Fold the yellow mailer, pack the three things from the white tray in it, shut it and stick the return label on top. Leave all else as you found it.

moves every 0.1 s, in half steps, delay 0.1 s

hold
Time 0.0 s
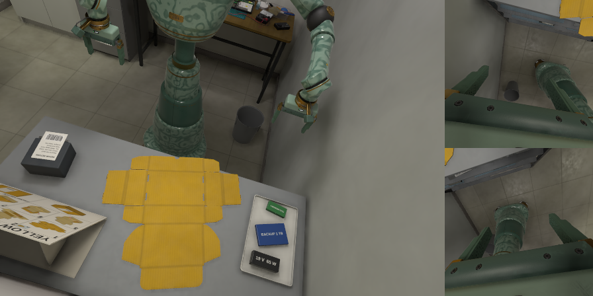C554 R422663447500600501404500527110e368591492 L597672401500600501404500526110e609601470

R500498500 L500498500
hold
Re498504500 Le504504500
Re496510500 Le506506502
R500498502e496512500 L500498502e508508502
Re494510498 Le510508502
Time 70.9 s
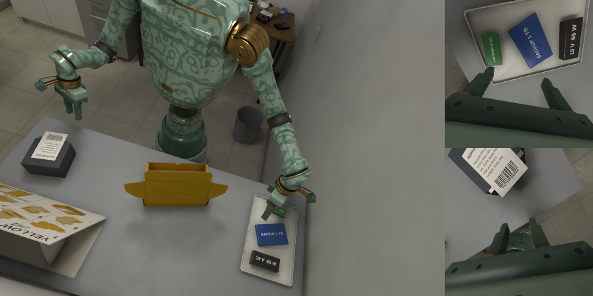C554 R398699404492597477418507557039e409681479 L583702327501599486442489420091e589670403

L519516460506436490500
L517520460506438490500
L517528462508440492500
L515532466506444494500
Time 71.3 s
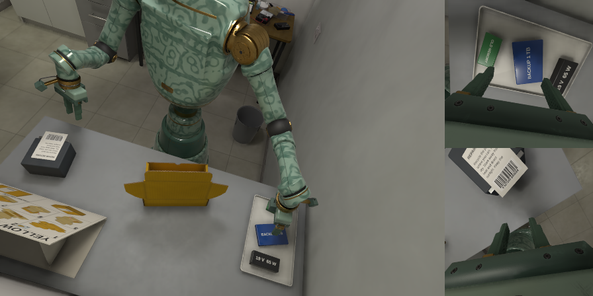C554 R398699404492597477418507557039e409681479 L588706318513599495484497401091e585667391

L508522480504466496500
L502508494500488498500
hold
hold
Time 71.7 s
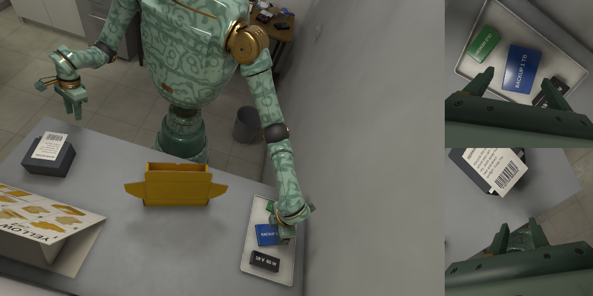C554 R398699404492597477418507557039e409681479 L590710313517598503510501401091e581664384

hold
hold
L502522494
L504542490
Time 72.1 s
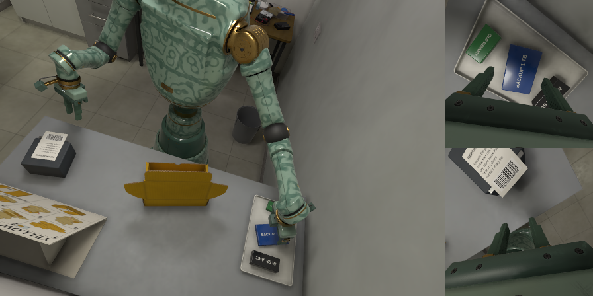C554 R398699404492597477418507557039e409681479 L590710313517598502510501401091e581664384

L502548492
L500542496
L500538500
L500534500
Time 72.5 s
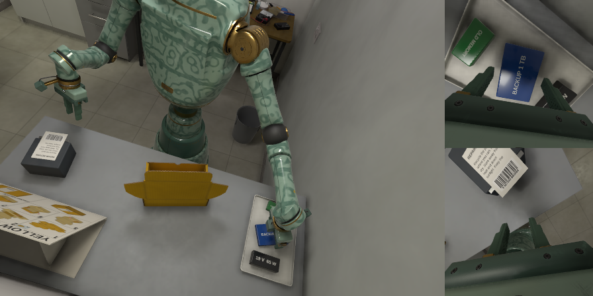C554 R398699404492597477418507557039e409681479 L590719312517599503510501401091e580664383

L500522500
hold
hold
L500498502500500500497
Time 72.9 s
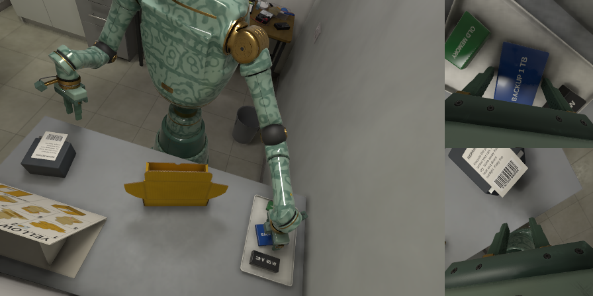C554 R398699404492597477418507557039e409681479 L590724312517599502510501401091e579665383

hold
L500498500500500500497
L500498500
L500498500500500500497
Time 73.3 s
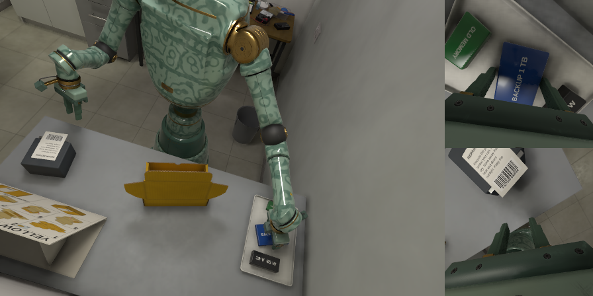C554 R398699404492597477418507557039e409681479 L590724312517598502510501401085e579665383

hold
L500500502500500500497
hold
L500498500500500500496
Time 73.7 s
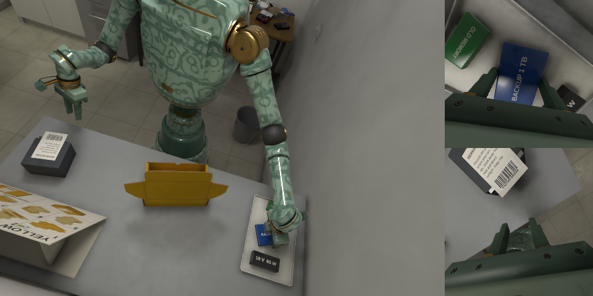C554 R398699404492597477418507557039e409681479 L590724312517598503510501401079e579665383

L500498500
L500498500500500500497
hold
L500498500500500500497
L500498500500500500497
hold
L500498502500500500497
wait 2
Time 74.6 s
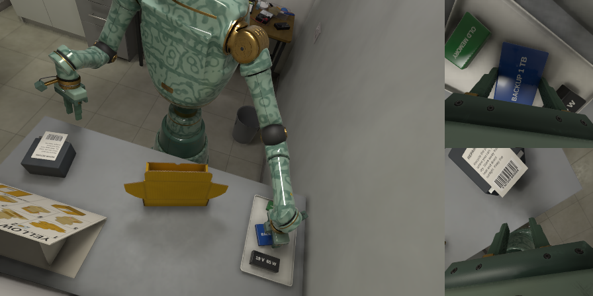C554 R398699404492597477418507557039e409681479 L590724312517598503510501401076e579665383

L500500500
hold
L500484500
L500458500
L500428502
L500404502
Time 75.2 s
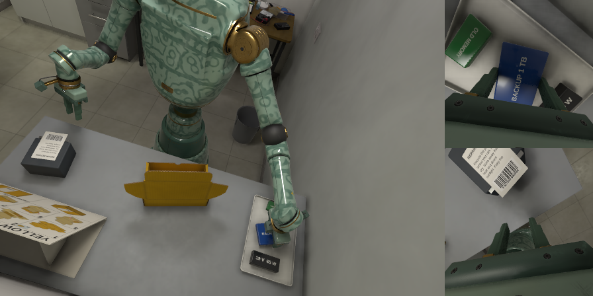C554 R398699404492597477418507557039e409681479 L590720312517598503510501401076e579665383

L488410518500510500500
L467436547500526500500
L450466573502538500500e527528561
L440484585502544502500e558506571
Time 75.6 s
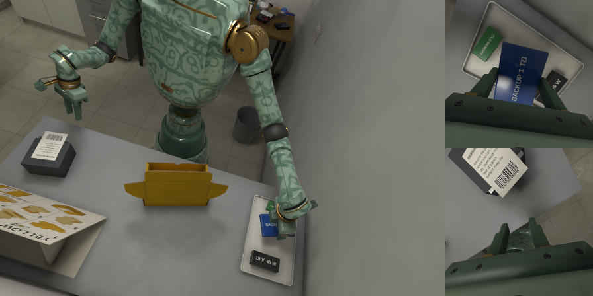C554 R398699404492597477418507557039e409681479 L587703316517599500501500400076e581666386

L434496590502548502500e578482570
L432502592504548502500e577466562
L432504594504548502500e561470553
L430504594504550504500e535488551
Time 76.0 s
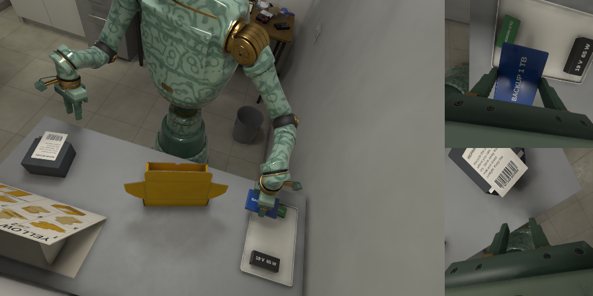C554 R398699404492597477418507557039e409681479 L574701334516599495469500405076e594665400

L428504590504550504500e515504548
L424502584502550504500e503510536
L414502568502552502500e504498506
L401502546502556500500e499490468
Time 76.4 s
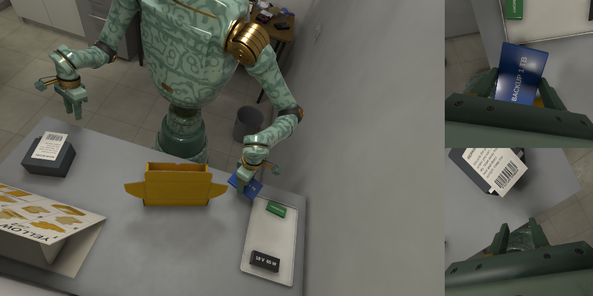C554 R398699404492597477418507557039e409681479 L559702352512599490437500422076e598664410

L392500520500556500500e477498441
L388502499500552500500e450516431
L386500487500550502500e430528432
L386500481500550502500e424522430
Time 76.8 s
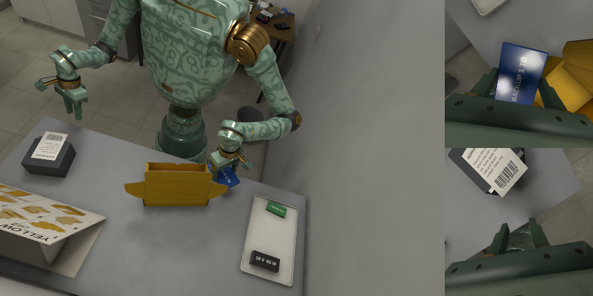C554 R398699404492597477418507557039e409681479 L537702357508599486412501452076e594665400

L388500481498548500500e422516434
L394498480498546500500e417520450
L418498486498536502500
L458498495500518502500
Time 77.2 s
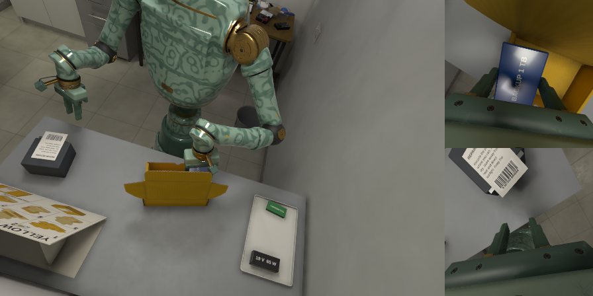C554 R398699404492597477418507557039e409681479 L515702353503599484401501485076e577669387

hold
hold
L498500500
L498500500
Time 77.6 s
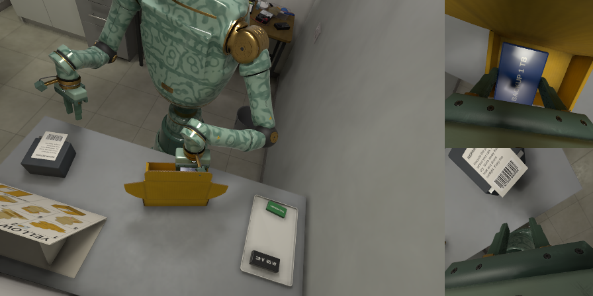C554 R398699404492597477418507557039e409681479 L509702352501599483400500493076e573670385

L500514500
L502538498
L502560498
L502568494
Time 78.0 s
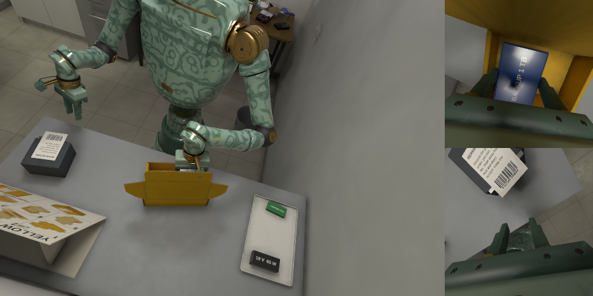C554 R398699404492597477418507557039e409681479 L509706352501599484400500493076e572673388

L502566494
L500556494
L500542496
L500530500
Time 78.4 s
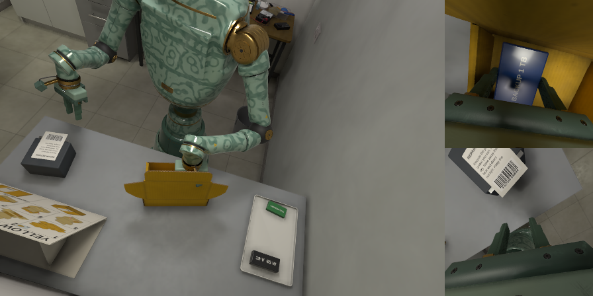C554 R398699404492597477418507557039e409681479 L509720351501599484400500493076e571676394

L500520502498500500509
hold
hold
hold
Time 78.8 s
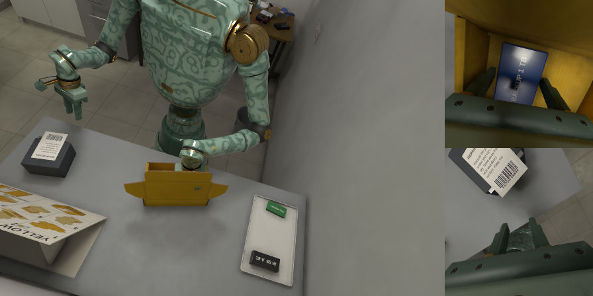C554 R398699404492597477418507557039e409681479 L509724351501599483400500493085e571677395

L502480500
L500444502
L502414504
L506398508500502500500
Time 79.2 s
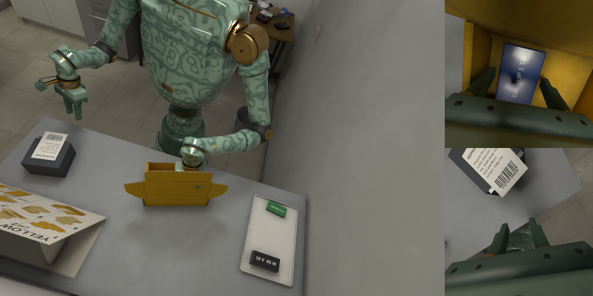C554 R398699404492597477418507557039e409681479 L509719351501599483400500493085e572677394

L530416513502506500500
L570454518502510500500
L601486522504514500503
L611500523504516500500
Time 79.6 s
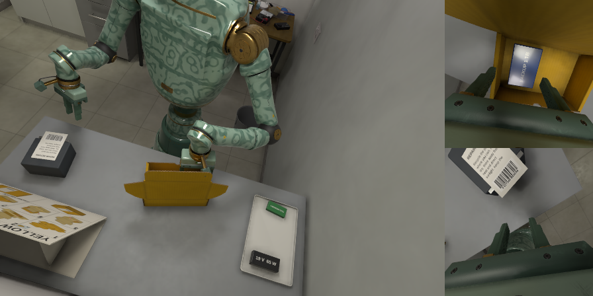C554 R398699404492597477418507557039e409681479 L514704353500599483400500496085e580670390

L613504521504516498500e590464578
L610504519502518498500e574472592
L610506513502518498500e556478595
L612508501502516498500e538486591
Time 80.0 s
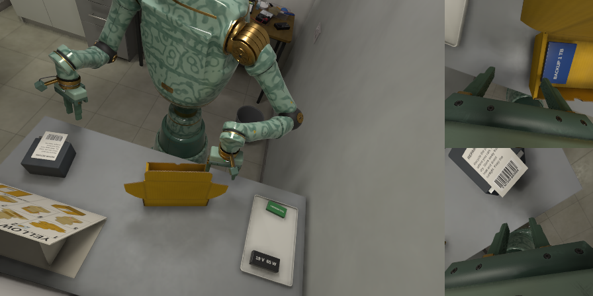C554 R398699404492597477418507557039e409681479 L539703358498599486400499509088e599663406

L614510485500516498503e522492576
L609512468500516498500e509498552
L605512456498516498500e503502528
L601514450498516500500e498504510
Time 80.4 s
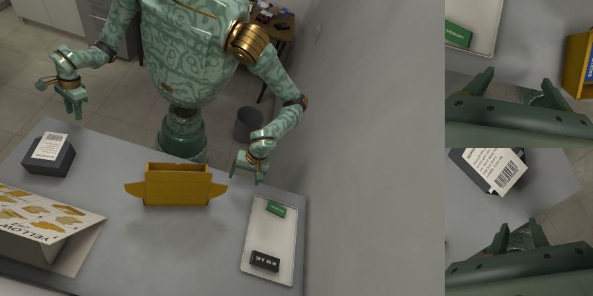C554 R398699404492597477418507557039e409681479 L563705355496599486402499521091e604661422

L599514448498516500500e498504498
L599514448498516500500e496502486
L599512448496516500503e496502478
L597512448496516498500e497498470
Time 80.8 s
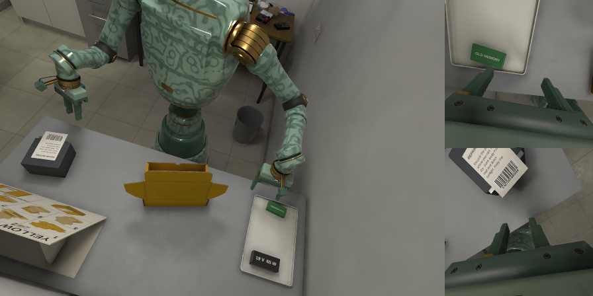C554 R398699404492597477418507557039e409681479 L583708345494599486406499533091e604661422

L573510460498512498500e497498472
L536504481
L510502496
hold
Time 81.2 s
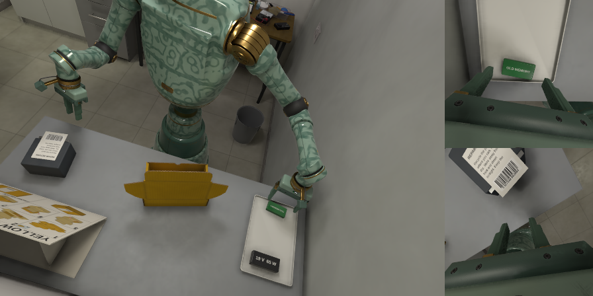C554 R398699404492597477418507557039e409681479 L598710337492599485409499541094e604660417

L500500500498500500500
hold
hold
hold
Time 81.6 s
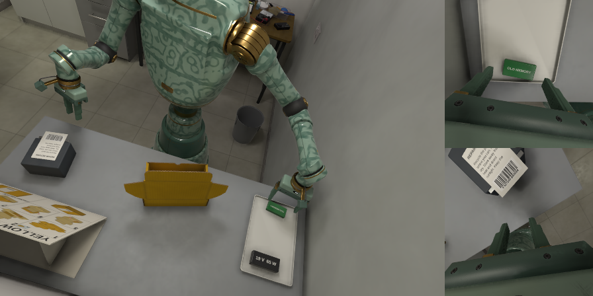C554 R398699404492597477418507557039e409681479 L598710337493598484409500541094e603661417

L498522502
L498542502500498500500
L498548500
L500542500500498500500
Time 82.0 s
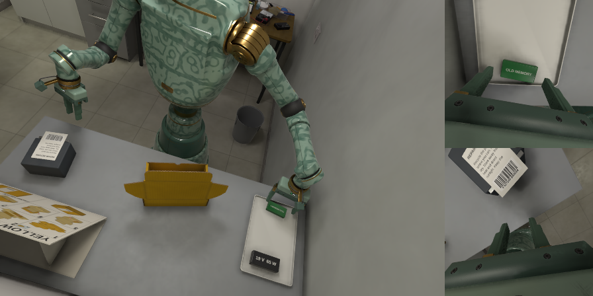C554 R398699404492597477418507557039e409681479 L598716337493599484408500540094e602663417

L500538500
L500534502
L500520500
L500506500
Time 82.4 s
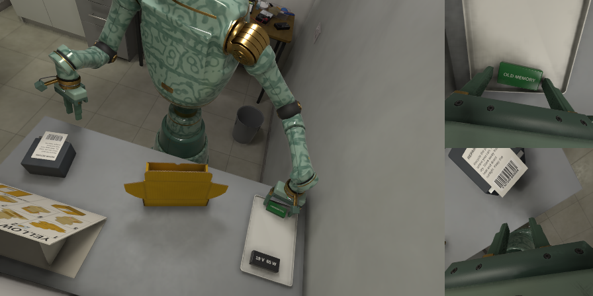C554 R398699404492597477418507557039e409681479 L598724337493599485408499540094e599666417

hold
L500500502500500500497
hold
L500500500500500500497
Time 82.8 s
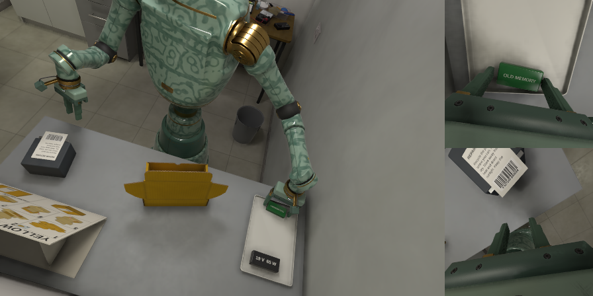C554 R398699404492597477418507557039e409681479 L598724337493599484408499540091e599666417

hold
L500498500500500500497
hold
L500498502500500500497
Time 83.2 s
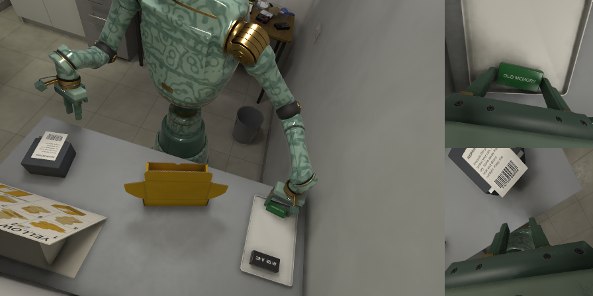C554 R398699404492597477418507557039e409681479 L598724337493599484408499540085e599666417

hold
L500500500500500500497
hold
L500500500500500500497
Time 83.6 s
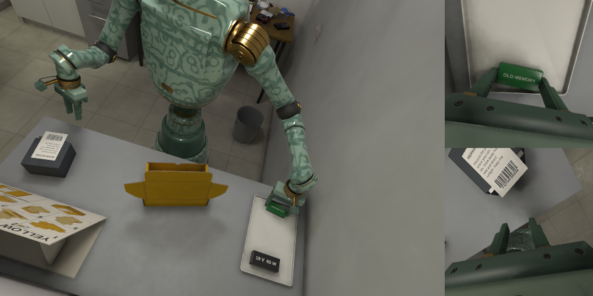C554 R398699404492597477418507557039e409681479 L598724337493599485408499540079e599666417

hold
L500498502500500500497
hold
L500500500
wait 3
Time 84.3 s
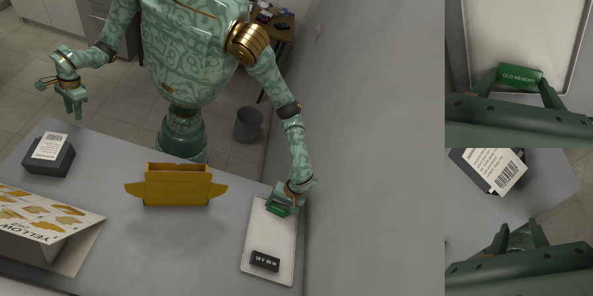C554 R398699404492597477418507557039e409681479 L598724337493599484408500540077e599666417

L500470500
L500438500
L500410500e528468499
L492402506e532462499
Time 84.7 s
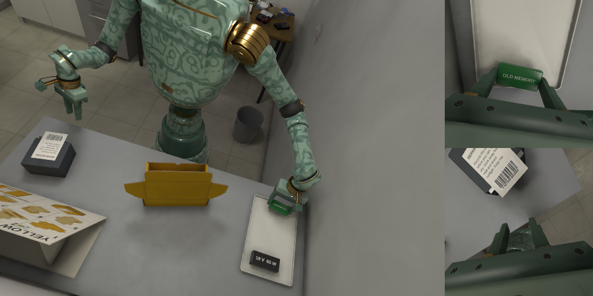C554 R398699404492597477418507557039e409681479 L598716337493599484408500540077e601664417

L462420521502494500500e526468509
L429450538502488500500e518480520
L407476550502484500500e510490522
L399490556504484500500e506494518
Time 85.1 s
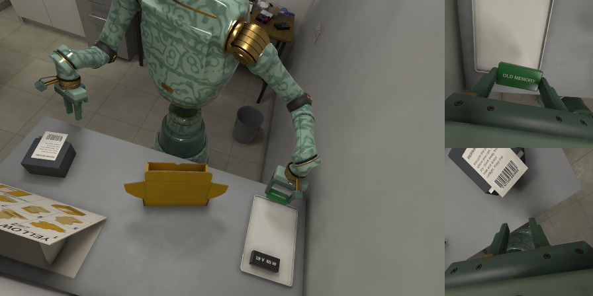C554 R398699404492597477418507557039e409681479 L588701342494599484406500534077e606657420

L399496556504484500500e504494508
L399498554504484502500e506492496
L395498552502482502500e504492480
L391496544502482500500e503490458
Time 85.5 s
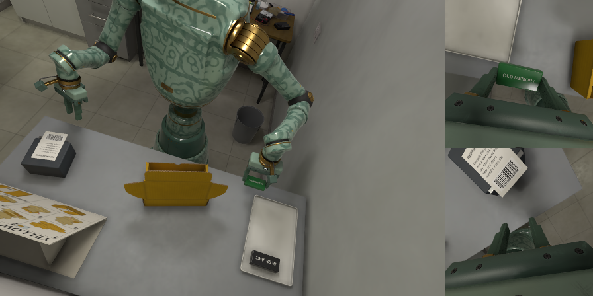C554 R398699404492597477418507557039e409681479 L567700353497599486403500523077e607656421

L387496531502482502500e494488428
L386496517500484502500e482488402
L384496503500484502500e463494387
L386494493498482502500e439510387
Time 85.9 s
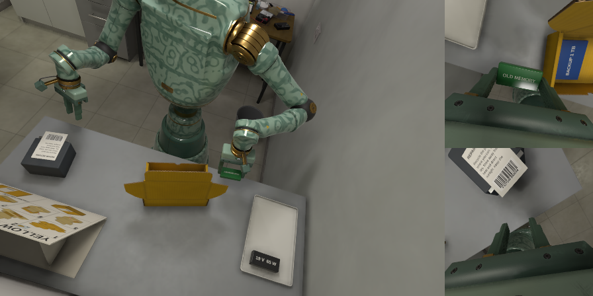C554 R398699404492597477418507557039e409681479 L544700359499599486401501511077e606654407

L386494485498482502500e418530404
L386494483498484502500e400544420
L388494483498484502500e392542432
L398494486496486502500e399534446
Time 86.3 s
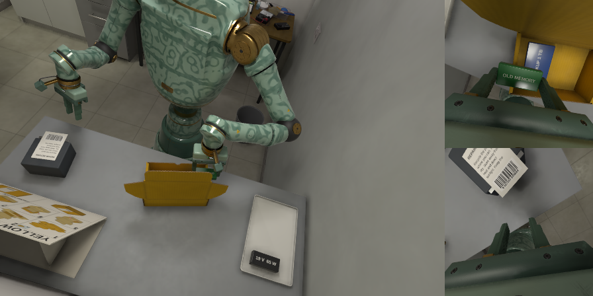C554 R398699404492597477418507557039e409681479 L520699356501599484400501498077e590659386

L434494492
L474496497
L498498500500500502500
hold
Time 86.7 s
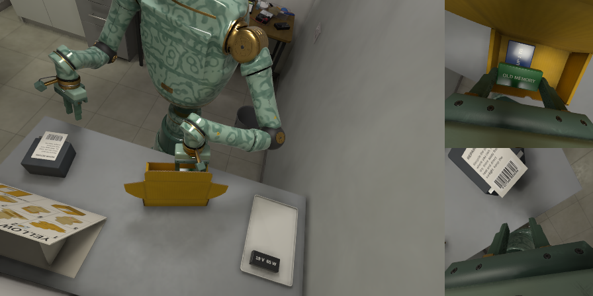C554 R398699404492597477418507557039e409681479 L509698354502599483400501493077e576663379

hold
hold
L500526500
L500554500
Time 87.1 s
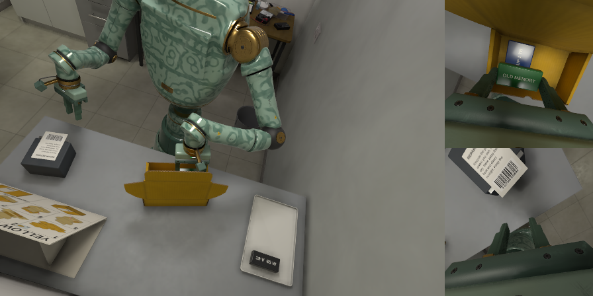C554 R398699404492597477418507557039e409681479 L509699354501598483400500493077e576663379

L502570498
L502570494e493534540
L500560494e493528534
L500548496
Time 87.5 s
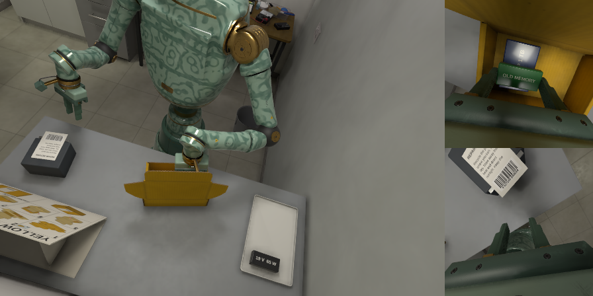C554 R398699404492597477418507557039e409681479 L509713353501599483400500493077e575670386

L502536498
L500526500500500500510
L500514502
hold
